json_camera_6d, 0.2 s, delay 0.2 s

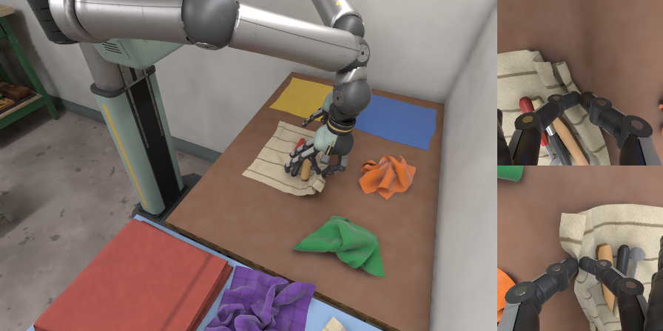R 194 13 780, -9 68 73, -92 -33 20, 0, tips 0 -11 145, 23 87 141, 0 6 147, -23 87 141. L 261 -98 914, 0 70 71, 74 48 -47, 0, tips 0 8 145, 23 -91 138, 0 -6 146, -23 -91 138. Base. Camera 1429, -2 -71 -70
{"right": {"position": [0.194, 0.013, 0.780], "rotation": [-0.372, 0.659, -0.654, -0.924, -0.328, 0.196], "gripper": 0.000, "thumb": [0.000, -0.011, 0.145], "index": [0.023, 0.087, 0.141], "middle": [0.000, 0.006, 0.147], "ring": [-0.023, 0.087, 0.141]}, "left": {"position": [0.261, -0.098, 0.914], "rotation": [0.669, -0.531, 0.520, 0.744, 0.476, -0.470], "gripper": 0.000, "thumb": [0.000, 0.008, 0.145], "index": [0.023, -0.091, 0.138], "middle": [0.000, -0.006, 0.146], "ring": [-0.023, -0.091, 0.138]}, "base": [0.000, 0.000, 0.000]}

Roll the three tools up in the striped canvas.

{"right": {"position": [0.194, 0.013, 0.780], "rotation": [-0.372, 0.659, -0.654, -0.924, -0.328, 0.196], "gripper": 0.000, "thumb": [0.000, 0.006, 0.137], "index": [0.023, 0.087, 0.141], "middle": [0.000, -0.019, 0.133], "ring": [-0.023, 0.087, 0.141]}, "left": {"position": [0.255, -0.086, 0.917], "rotation": [0.733, -0.491, 0.472, 0.680, 0.506, -0.530], "gripper": 0.000, "thumb": [0.000, 0.006, 0.144], "index": [0.023, -0.091, 0.138], "middle": [0.000, -0.003, 0.145], "ring": [-0.023, -0.091, 0.138]}, "base": [0.000, 0.000, 0.000]}
